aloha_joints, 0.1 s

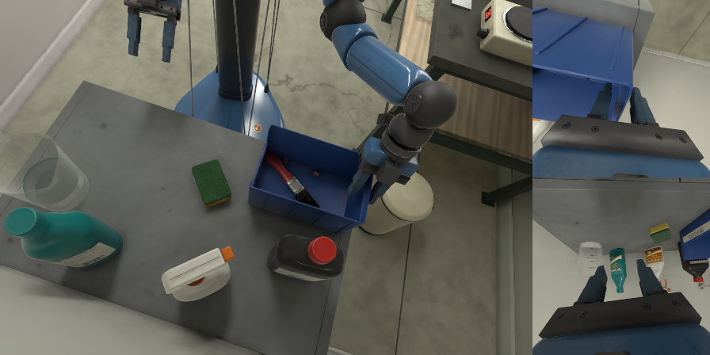R joints -34 -14 143 -27 -83 22, 440 -96 1072, 80 -1 -60, -3 100 -6, 54. L joints 22 28 87 14 -96 -28, 634 385 988, 39 -11 -92, 17 98 -4, 34. Torso joints 731. Camera 871 139 1564, -38 6 -92, -12 99 12
[0.392, 0.488, 1.519, 0.251, -1.672, -0.485, 0.37, -0.593, -0.239, 2.499, -0.479, -1.448, 0.390, 0.57, 0.731]

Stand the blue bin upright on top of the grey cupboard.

[0.391, 0.496, 1.542, 0.251, -1.700, -0.477, 0.37, -0.593, -0.240, 2.499, -0.479, -1.448, 0.390, 0.57, 0.731]
